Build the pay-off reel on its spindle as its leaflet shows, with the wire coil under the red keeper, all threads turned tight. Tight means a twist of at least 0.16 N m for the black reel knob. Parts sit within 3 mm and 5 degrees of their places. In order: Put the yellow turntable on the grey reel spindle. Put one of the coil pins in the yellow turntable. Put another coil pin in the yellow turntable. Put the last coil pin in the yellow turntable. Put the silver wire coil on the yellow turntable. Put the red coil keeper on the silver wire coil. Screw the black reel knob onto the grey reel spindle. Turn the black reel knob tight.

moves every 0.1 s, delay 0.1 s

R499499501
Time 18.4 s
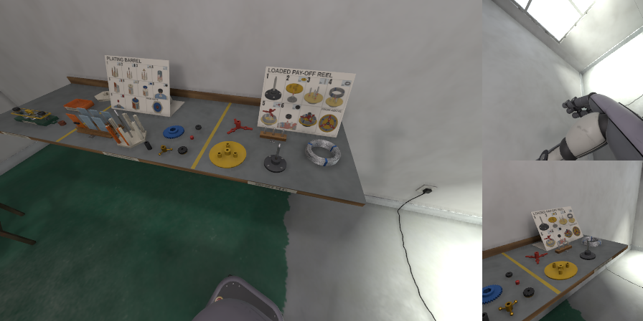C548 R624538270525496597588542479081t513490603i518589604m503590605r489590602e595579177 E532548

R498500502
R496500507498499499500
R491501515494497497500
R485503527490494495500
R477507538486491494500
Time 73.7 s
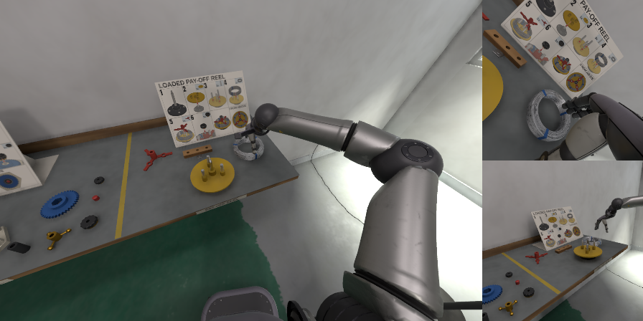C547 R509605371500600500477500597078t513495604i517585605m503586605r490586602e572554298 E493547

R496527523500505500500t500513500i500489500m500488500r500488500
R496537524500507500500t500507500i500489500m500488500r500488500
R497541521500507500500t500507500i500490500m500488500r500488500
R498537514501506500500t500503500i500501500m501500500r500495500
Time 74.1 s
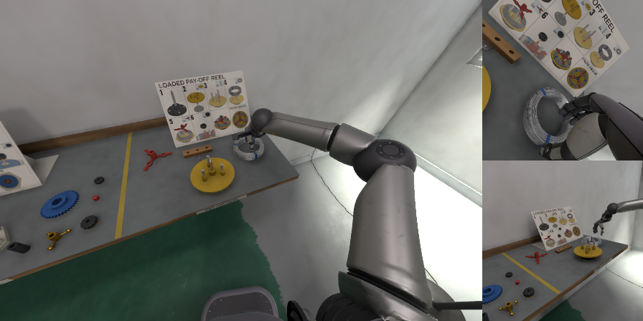C547 R508614378500600500483500599048t513510604i517570606m503571605r490571602e567558302 E493547

R499528508501504500500t501513499i500497500m500499500r500497500
R499516503t500502500i500497500m500497500r500497500
Rt500507499i500494499m500495499
Rt501519495i500485497m500490498r500498500
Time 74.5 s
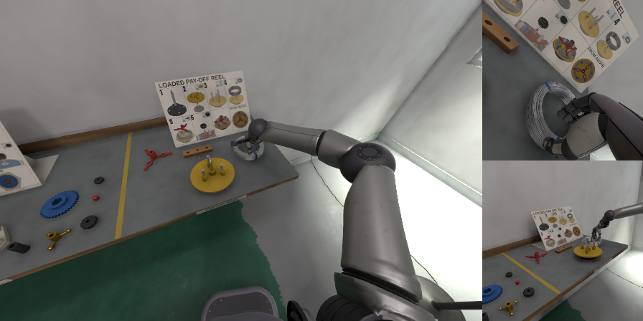C547 R508623381500600500487500599036t513518604i517566606m503567605r490565602e563562304 E493547

Rt500502500i500497500m500499500
Rt500494501i500502500m500500501
hold
R499501499
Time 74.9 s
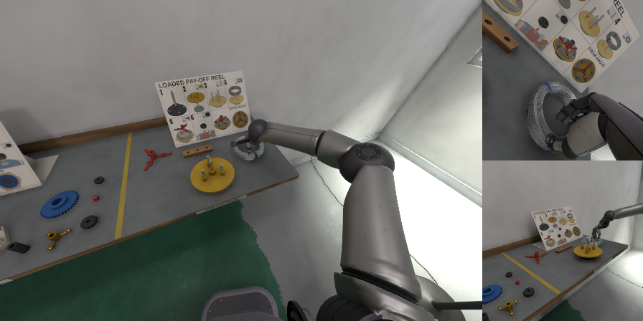C547 R508623381500600500488500599030t513520604i517561605m503563605r490564602e563562305 E493547

R500504499
R500510499
R500517499
R500523499
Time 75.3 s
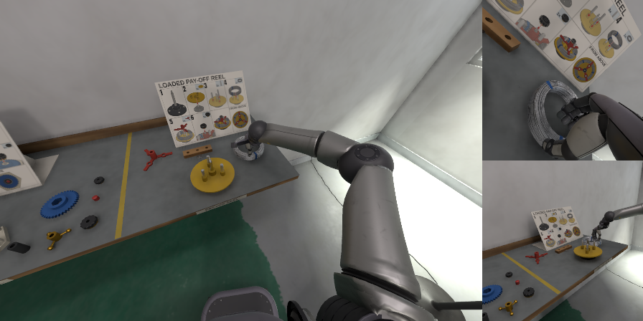C547 R508625381500600500488500599036t513516604i517564605m503564606r490564602e563563305 E493547

R499527499
R499525499
R499519499
R499511499
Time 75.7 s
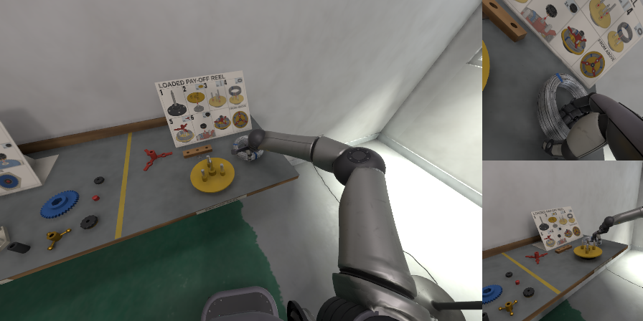C547 R508633381500600500488500599036t513516604i517564605m503564606r490564602e562566306 E493547

hold
hold
hold
Rt500505500i500496500m500495500r500495500
hold
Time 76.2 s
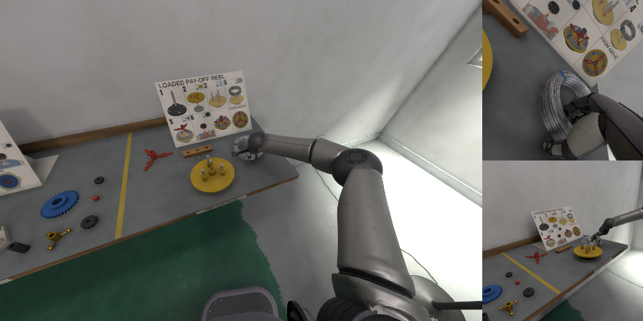C547 R508635381500600500488500599036t513516604i517564605m503564605r490564602e561567306 E493547

Rr500495500
Rt500504500i500496500m500495500r500495500
Rt500504500m500495500r500495500
Rt500504500i500497500m500495500r500495500
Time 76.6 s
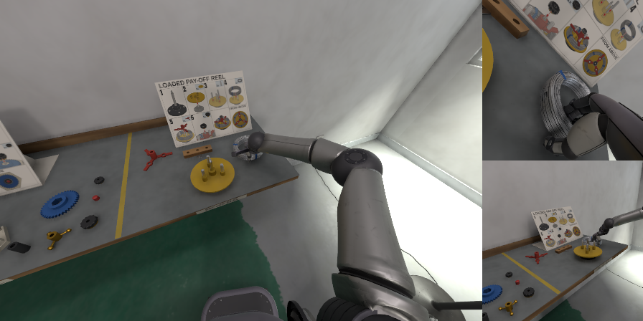C547 R508635381500600500487500599028t513519604i517559605m503559605r490558602e561567306 E493547

Rt500505500i500501500m500495500r500499500
Rt500505500m500495500
Rt500505500m500499500
Rt500505500
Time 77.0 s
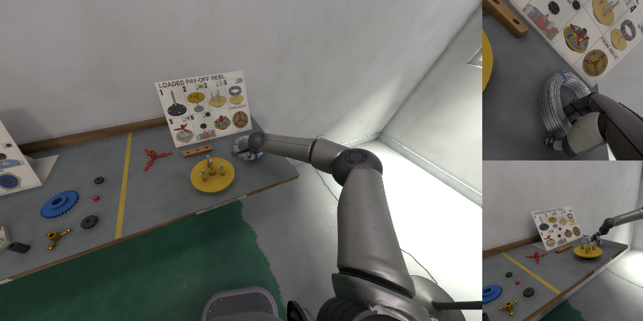C547 R508635381500600500487500599021t513523605i517559605m503554606r490556603e561567306 E493547

R500501498t500505500
Rt500506500
Rt500506499i500501500
Rt500507499
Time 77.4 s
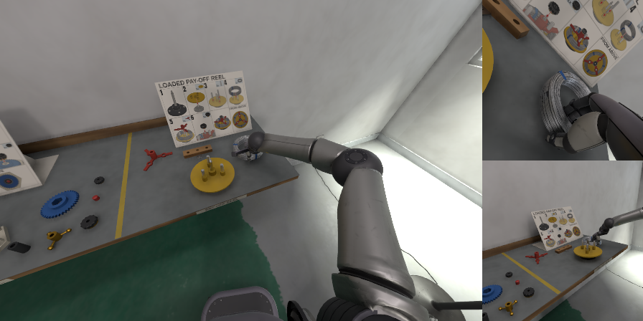C547 R508635381500600500487500599019t513526605i517559605m503555606r489557603e561567306 E493547

Rt501509497i500497499m500496498r500498499
Rt502521492i500489498m500492497r500496499
Rt504532484i500483495m501488495r500494498
Rt504533482i500483495m501488495
Rr501493498
Rm500488495r501494498
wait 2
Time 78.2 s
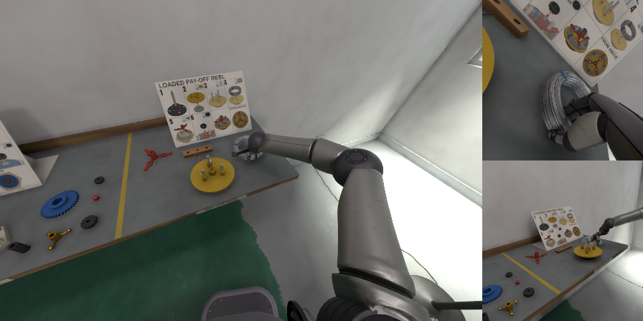C547 R508635381500600500487500599014t514530604i518557605m504554605r490556602e562567306 E493547

R499497500
R499494501
R499487503
R499480504500501500500
R498470507
R498463508
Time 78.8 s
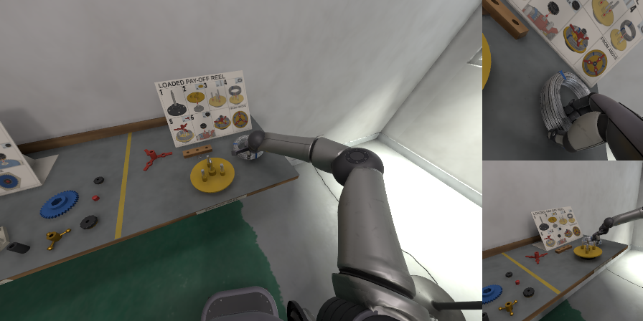C547 R508633381500600499487501599014t514530604i518557605m504554605r490556602e561567305 E493547

R497454509501500500500
R496450509501499500500t502530484i499482494
R494446506e496486498
R491445500502498500500t501528485i499479492m500485493r500491497e496484498
